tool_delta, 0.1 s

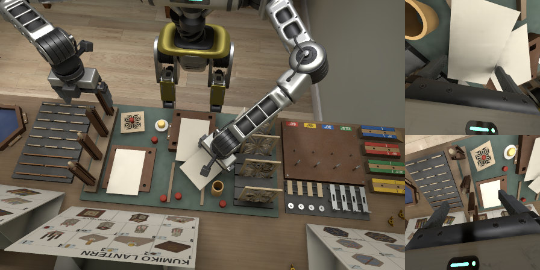R -309 664 440, 0 100 0, 100 0 -8, 110. L 58 872 354, -12 98 18, -67 -21 71, 110. Base. Camera 1746, 2 89 45, 100 -3 0

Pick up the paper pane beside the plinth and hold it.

R500500500 L500500501 B500500500
